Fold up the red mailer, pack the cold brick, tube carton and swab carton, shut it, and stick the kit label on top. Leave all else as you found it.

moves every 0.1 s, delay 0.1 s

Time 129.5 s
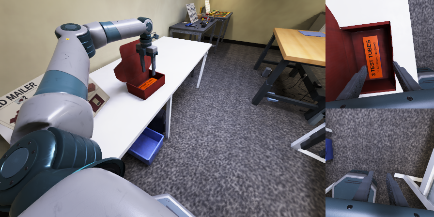C546 R623598293500600500580500441036e646513213 L475601432500600501584500446072e419536366 E536545

L542457478499498500503
L543459478500497500500e529477501
L543458478e532476501
L543458478500497500500e534476500
L543458478e536477499
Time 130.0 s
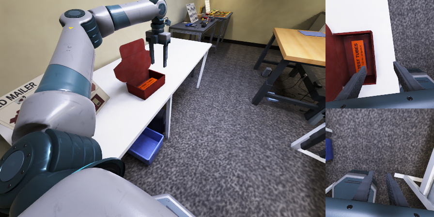C546 R623598293500600500580500441036e646513213 L493584424500600501586500450075e429526367 E536545

R500499499 L543459478500497500500e538477498
L543459478e539478497
L543459478500497500500e540478495
L541461479
L529473485
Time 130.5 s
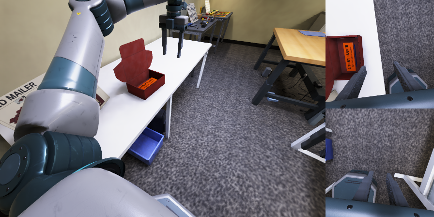C546 R623598293500600500580500441036e646513213 L512566415500600501588500453075e443516366 E536545

L515485491
hold
hold
hold
hold
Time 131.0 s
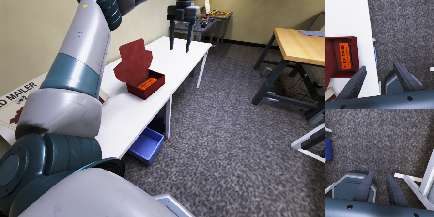C546 R623598293500600500580500441036e646513213 L519559411500600500589500454075e450512364 E536545

hold
hold
L498500500
hold
hold
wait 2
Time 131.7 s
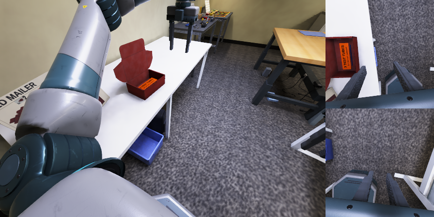C546 R623598293500600500580500441036e646513213 L519560411500600500589500454075e450512364 E536545

B497500500
B488501500
B476503499
B464504499
B453505499
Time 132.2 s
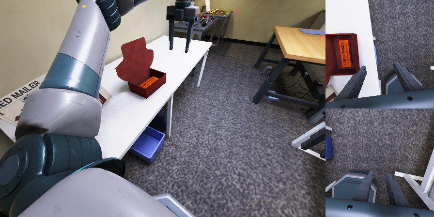C546 R622599293500600500580500441036e646513213 L518560411500600500589500454075e450512365 E536545

B445506499
B440507498
B437507498
B437507499
B440507499
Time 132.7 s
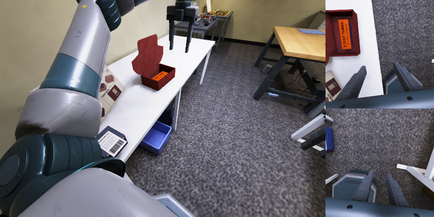C546 R623598293500600500580500441036e648513215 L519560411500600500589500454075e452512367 E536545

B446507498
B454506498
B464504499
B476502500
B488501500
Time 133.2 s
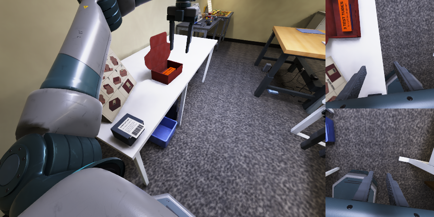C545 R623598294501600500580500440036e648513215 L519560412500600500589500454075e452513366 E536545

B496504500
B498511500
B496521500
B493531500
B491540500
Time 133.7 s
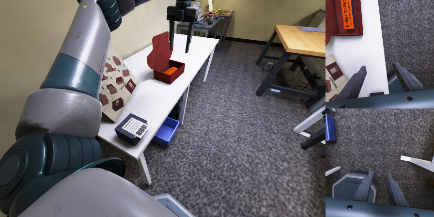C546 R622599293500600500580500441036e646513212 L518560411499600500589501454075e450512364 E536545

B489548499
B488554499
B487559499
B486563500
B485565500
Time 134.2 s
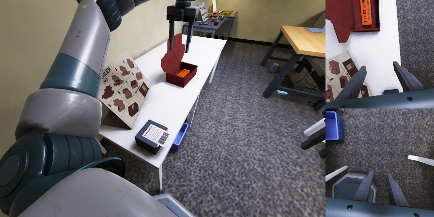C546 R623599293500600500580500441036e649513212 L519560411500600500589500454075e453512363 E536545

B485566500
B485565500
B486562500
B487558499
B488553499
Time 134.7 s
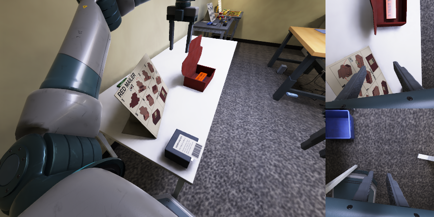C546 R623598293501600500580500441036e649513211 L519560411500600500589500454075e453512363 E536545

B489546500
B491538500
B494529500
B496519500
B498509500
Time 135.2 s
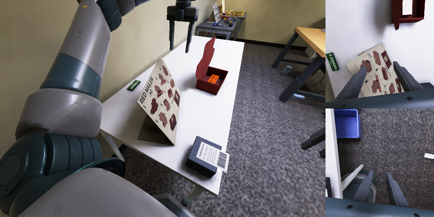C546 R623598293501600500580500441036e648513212 L519560411500600500589500454075e452512364 E536545

hold
hold
hold
hold
L480490506
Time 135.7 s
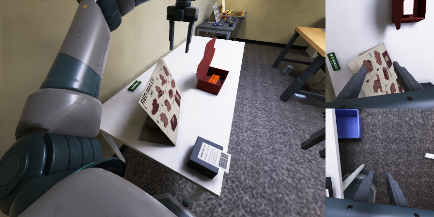C546 R623598293500600500580500441036e646513213 L519560411500600500589500454075e450512365 E536545

L462481513500499500500
L448474519
L443474520500498500500e478495496
L441476521500497500500e479494495
L441481521500497500500
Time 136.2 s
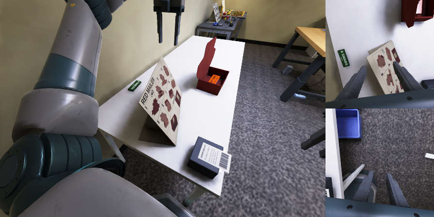C546 R623598293500600500580500441036e646513213 L502552418501600500589500455075e443511363 E536545

L441491521500497501500
L441505521500497501500
L444520520500497501500
L449533518e469520501
L454542516501497500500
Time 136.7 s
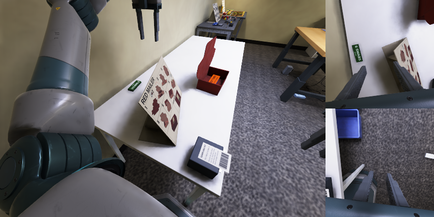C546 R623598293500600500580500441036e646513213 L477552427500600500591499459075e431513363 E536545

L457546514
L459548514500497500500
L460548514500497500500
L461550513500497500500
L463552512500497501500e481523499
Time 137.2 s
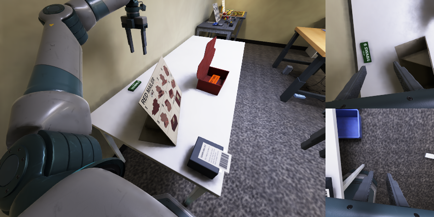C546 R623598293500600500580500441036e646513213 L459573434501600500593499463075e418524363 E536545

L468554511
L474557509
L481560507501499500500
L486562505
L490563504
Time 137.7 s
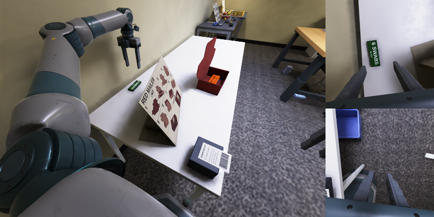C546 R623598293500600500580500441036e646513213 L447598439500600499594500465075e410535363 E536545

L491563503e498523503
L491563503
L490559504
L492541502
L496521501
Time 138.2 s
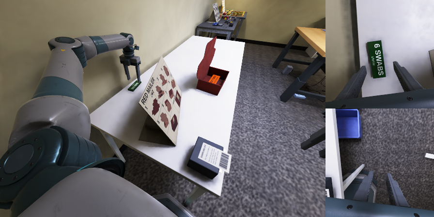C546 R623598293500600500580500441036e646513213 L443625441500600499594500466075e408546364 E536545

L499505499
hold
hold
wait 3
L501497499
hold
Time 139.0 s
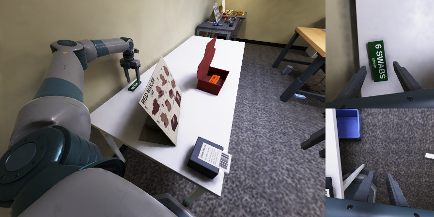C546 R623598293500600500580500441036e646513213 L443628441500600500594500466075e408548364 E536545

hold
hold
L500511499500501500493
L500522500
L500526500500501500500
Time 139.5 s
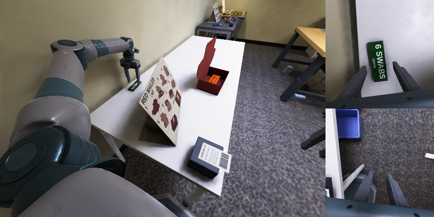C546 R623598293500600500580500441036e646513213 L443629441500600500594500465068e408548364 E536545

L500521500
L500511499
L500504498
hold
L500499499500500500472
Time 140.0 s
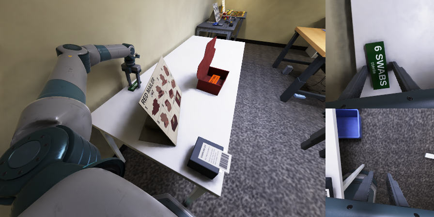C546 R623598293500600500580500441036e646513213 L443637441500600500593500465068e409552365 E536545

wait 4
L500498498500500500495
hold
hold
hold
L501475499
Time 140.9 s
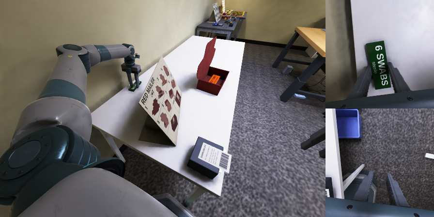C546 R623598293500600500580500441036e646513213 L443637441500600500593500465045e409552365 E536545

L504453498e499481497
L509435494e499473497
L514431490500501500500e501470497
L518432488500505500500
L520433488500510500500
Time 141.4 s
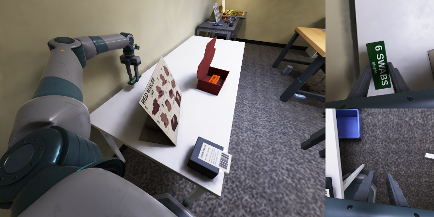C546 R623598293500600500580500441036e646513213 L445619440500600500593500464045e408545363 E536545

L522433488499513500500
L522433488499514501500
L523433488500514501500e518473502
L522433488500514501500e520470501
L523433488500514500500e523469501
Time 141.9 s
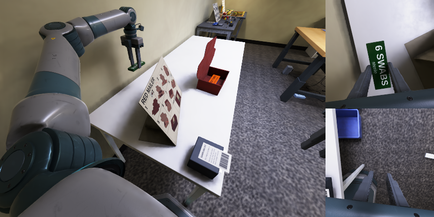C546 R623598293500600500580500441036e646513213 L454591436500600500586500449045e411534363 E536545

L525435487500514500500e526470501
L531439484500514500500e528471501
L538444480500514500500e529472500
L545454475500514500500
L551463471500513500500
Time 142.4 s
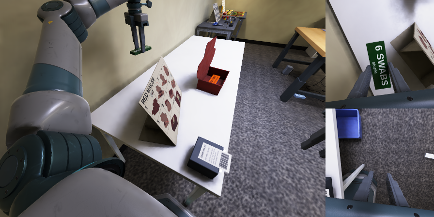C546 R623598293500600500580500441036e646513213 L466565430500600500573500432045e420521362 E536545

L555473468500514500500
L557480465499514500500e529485501
L558486462499514500500e527487500
L556490459499514500500e525489500
L554494455500514499500e522492501
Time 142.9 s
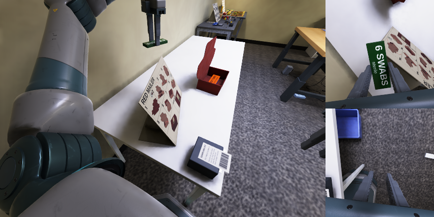C546 R623598293500600500580500441036e646513213 L489553418500600500558500419045e430513362 E536545

L551498451500514499500e519494501
L547503448500514499500e517496501
L545506446499514500500e518496501
L543509445499514500500e519497501
L540508447499513500500e520497501
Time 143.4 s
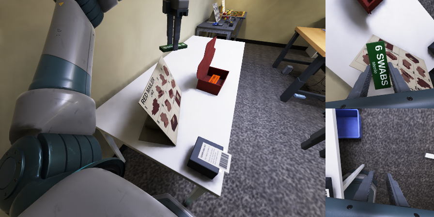C546 R623598293500600500580500441036e646513213 L511553398500600501540501408045e437510362 E536545

L528506462499509499500e516498501
L514503479
hold
hold
hold
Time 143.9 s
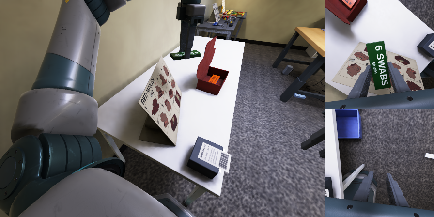C546 R623598293500600500580500441036e646513213 L522556383500600500529500404045e442509362 E536545

hold
hold
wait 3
B500498502
B501491508
L499499499 B502481518
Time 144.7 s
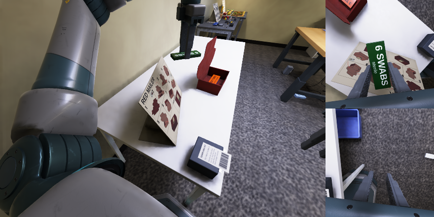C546 R623598293500600500580500441036e646513213 L522556383500600500529500404045e442509362 E536545

B503471527
B503462535
B504455543
B506448550
B507442556
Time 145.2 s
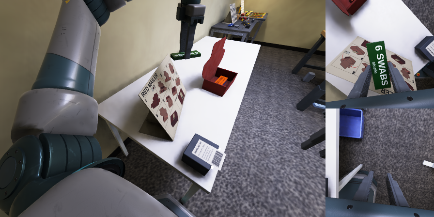C546 R623598293500600500580500440036e644513211 L522556384500600500529500404045e442509365 E536545

B508437560
B508434563
B508433565
B509433565
B509434563
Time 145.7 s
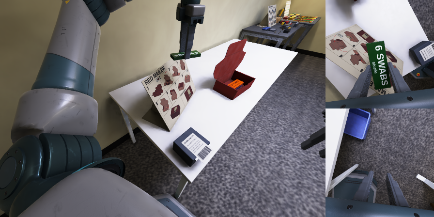C546 R623598294500600500580500441036e643513212 L522556384500600500529500404045e442509366 E536545

L500500500 B508436561
B507440557
B506446552
B505453545
B504461538
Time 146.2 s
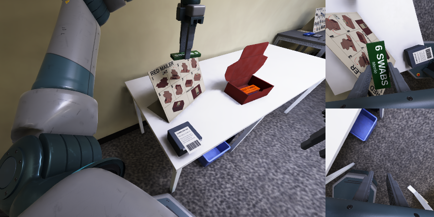C545 R623599294500600500580500441036e643513212 L522556384500600500529500404045e441509365 E536545

B503469530
B502478521
B501488512
B500495504
B501496502
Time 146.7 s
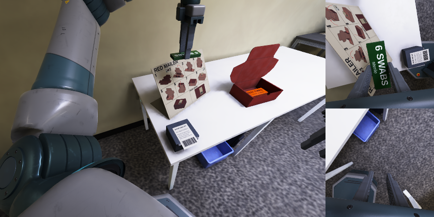C546 R623599293500600500580500441036e645513213 L521556384500600500529500404045e441509363 E536545

B503492505
B505486509
B507481512
B508476514
B510472517
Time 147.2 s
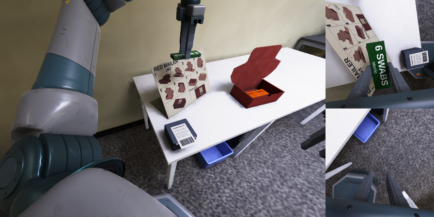C546 R623598293500600500580500441036e645513213 L522556384500600500529500404045e441509363 E536545

B512468520
B513464523
B514459526
B516455528
B518451530
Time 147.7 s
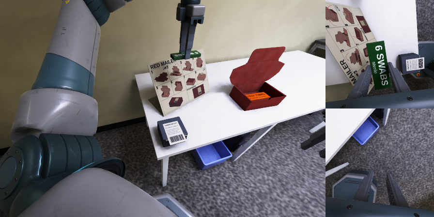C546 R623598293500600500580500441036e644513212 L522556384500600500529500404045e441509364 E536545

B519448533
B521445535
B522443536
B523440538
B523437540
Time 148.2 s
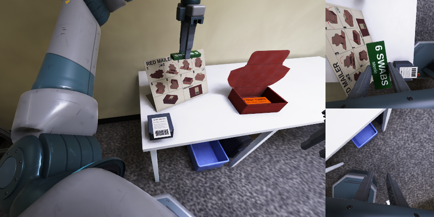C546 R623598293500600500580500441036e643513212 L522556384500600500529500404045e441509364 E536545

B524435541
B525434541
B526433542
B526432544
B526431544
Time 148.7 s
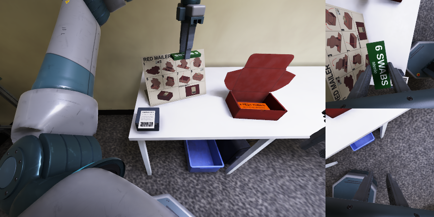C546 R623598293500600500580500441036e642513212 L522556384500600500529500404045e440509365 E536545

B526431544
B526431544
B526431543
B526431543
B526433543
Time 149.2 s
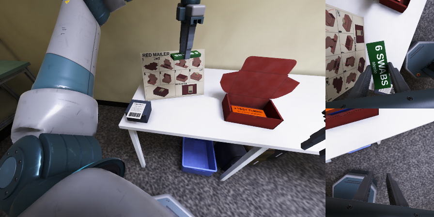C546 R623598293500600500580500441036e642513212 L522556384500600500529500404045e440509365 E536545

B525434542
B524436540
B523438539
B522441537
B521443536
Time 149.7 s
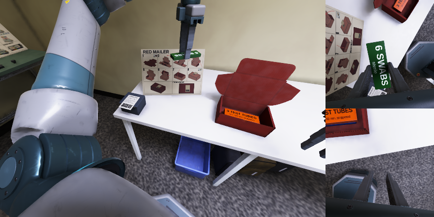C546 R623598293500600500580500441036e642513212 L522556384500600500529500404045e440509364 E536545

B520446534
B519449532
B518453529
B516457527
B514461525
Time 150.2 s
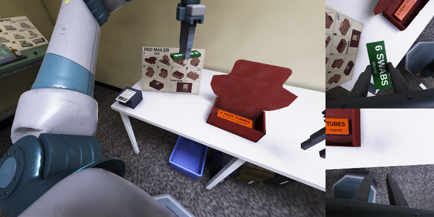C546 R623598293500600500580500441036e643513212 L522556384500600500529500404045e440509364 E536545

B512464523
B511469520
B510474517
B508478513
B506482511
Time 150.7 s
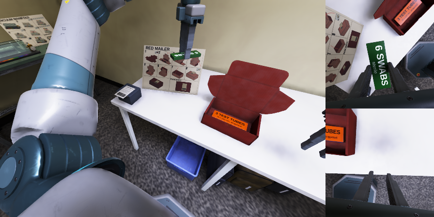C546 R623598293500600500580500441036e644513213 L522556384500600500529500404045e441509363 E536545

B504488508
B502493505
hold
hold
hold
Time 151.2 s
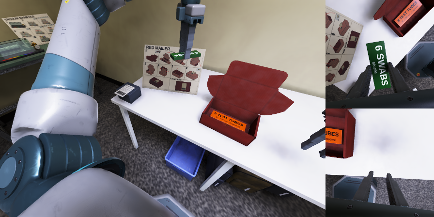C546 R623598293500600500580500441036e646513213 L522556384500600500529500404045e441509362 E536545

hold
hold
E497500
E479499
E449498
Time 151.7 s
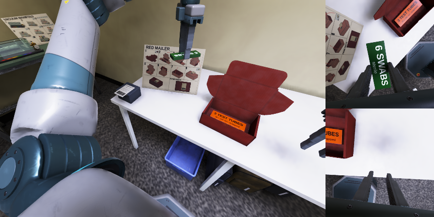C546 R622598294500600500581500441036e646513214 L520556384500600500529500404045e440509362 E535545

E417497
E395497
E391497
E408498
E440498
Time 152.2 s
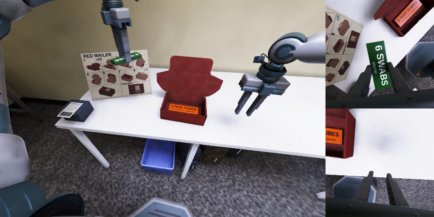C545 R579599343500600500599500484036e637513282 L448556377500600500569500428045e386509322 E509544

hold
hold
hold
hold
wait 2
L516508501500508500500
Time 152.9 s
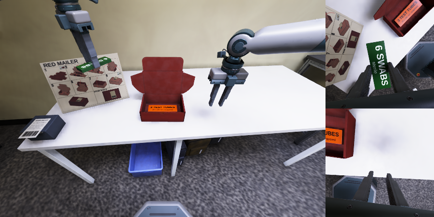C544 R561599354500600500600500499036e627513302 L426556368500600500579500439045e373510303 E500544

L533518502500516500500
L546525504500521500500
L550527504500523500500e526509525
L550527504500523500500e528509525
L550528504501524500500e529510525
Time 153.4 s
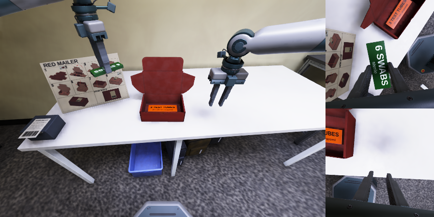C544 R561599354500600500600500499036e627513302 L438564369500600500565500424045e380512310 E500544

L550528504501524499500e530512525
L550528504501524499500
L549527504500523499500
L549527504500523500500
L549527504500523500500
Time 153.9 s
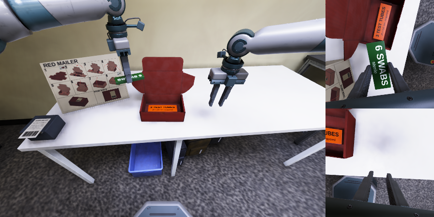C544 R561599354500600500600500499036e627513302 L460576371500600500535500406045e392516320 E500544

L550528504501523500500e539516522
L551528504501521499500e540515520
L551530505501517499500
L551534506
L548539507500505500500
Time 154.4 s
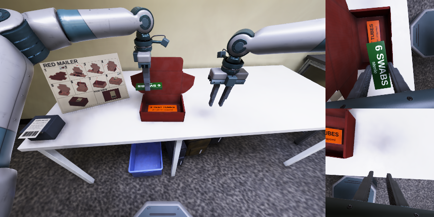C544 R561599354500600500600500499036e626513302 L481588374500600500503500400045e409523329 E500544

L537548508e536528515
L523552509e525530512
L511539507501500499500
L503521503
hold
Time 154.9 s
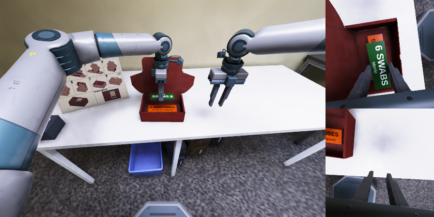C545 R561599354500600500600500499036e626513302 L496608377499600499499499400045e422534335 E500544

hold
hold
hold
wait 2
L498499499
hold
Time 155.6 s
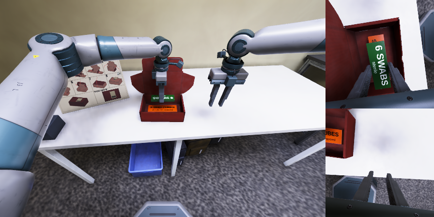C544 R561599354500600500600500499036e626513302 L496609378500600500499500400045e422535335 E500544

hold
hold
hold
L499513499
L499527499
L498539499
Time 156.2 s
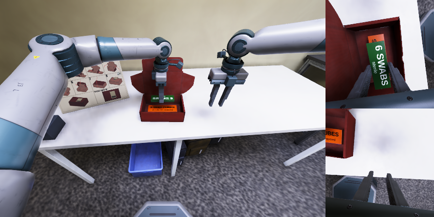C544 R561599354500600500600500499036e626513302 L496611378500600500499500400045e422535336 E500544

L498540499
L499534499e503518503
L499525499e502515502
L500513499e502508501
L499506498500499500518
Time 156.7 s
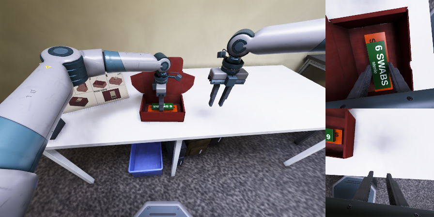C544 R561599354500600500600500499036e626513302 L496626378500600500499500400045e422544337 E500544

hold
hold
hold
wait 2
R487488507500497500500 L499477499
R477478515500493500500 L497455499
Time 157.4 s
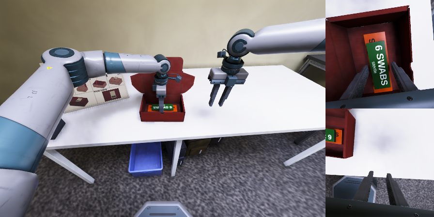C544 R561599354500600500600500499036e626513302 L496627378500600500500500400063e422544337 E500544

R471473518500487500500 L489439497e490468493
R473476516499482500500 L479439493e483466491
R476479514499479501500 L468443490499500500500e472470488
R477479514499477501500 L459449487e465474486
R478480514500477501500 L453454486e459478483
